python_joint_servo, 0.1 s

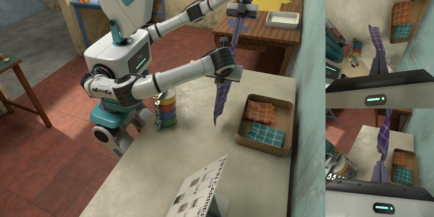R joints 114 27 -97 55 -36 87 -58, 552 -65 321, -7 67 -74, 100 6 -5, 2. L joints 112 28 -72 43 118 -110 120, 553 174 371, -2 -57 -82, 100 -3 0, 2. Torso joints 285. Base. Camera 661 -837 855, -33 67 -66, 92 39 -6
right.servo_j([1.992, 0.467, -1.685, 0.963, -0.628, 1.516, -1.020])
right.gripper.move(0.002)
left.servo_j([1.957, 0.489, -1.261, 0.751, 2.068, -1.915, 2.103])
left.gripper.move(0.002)
torso.move(0.285)
base.move(0.000, 0.000, 0.000)

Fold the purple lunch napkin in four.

right.servo_j([2.029, 0.419, -1.713, 0.900, -0.672, 1.561, -1.001])
right.gripper.move(0.000)
left.servo_j([1.948, 0.465, -1.275, 0.714, 2.040, -1.913, 2.069])
left.gripper.move(0.000)
